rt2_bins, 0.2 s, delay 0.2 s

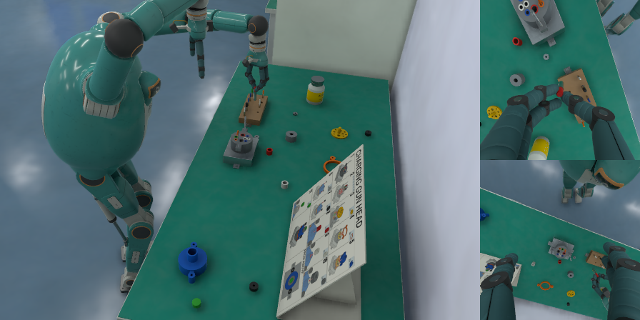R 322 -187 395, 0 0 -100, 0 100 0, 126, tips 0 -75 146, 12 74 147, -12 74 147. L 561 -11 184, 0 -9 -100, -62 78 -7, 0, tips 0 10 145, 12 -10 147, -12 -4 145. Base. Camera 182 -1469 1067, 17 75 -64, 98 -19 3

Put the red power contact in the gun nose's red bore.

0 128 128 128 128 128 128 0 128 128 128 128 128 128 128 128 128 111 93 134 127 128 118 254 128 128 128 128 128 128 128 128 128 128 128 128
